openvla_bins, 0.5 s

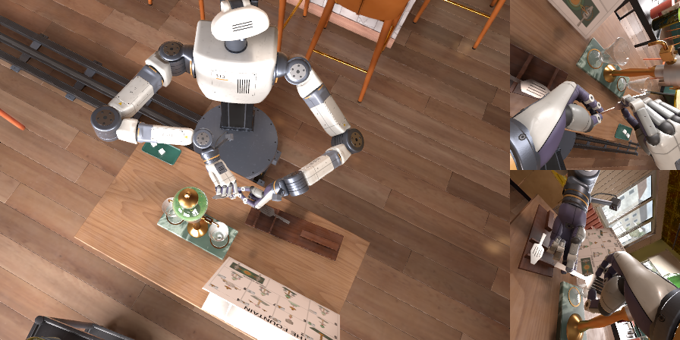R -102 90 1571, -4 80 60, 67 47 -57, 18, tips 17 23 107, 17 68 108, 6 44 64, -10 42 57, -21 41 52. L -55 77 1608, -89 -34 32, 16 -87 -47, 0, tips 15 -39 124, 24 -51 126, 7 -52 124, -10 -40 63, -21 -39 56. Base. Camera 2407, 5 -36 -93

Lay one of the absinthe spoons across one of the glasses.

128 128 128 128 128 128 70 128 124 128 127 135 127 128 127 134 128 127 133 128 126 132 128 128 128 128 128 128 0 128 128 128 128 128 128 128 128 128 128 127 125 127 128 126 128 128 128
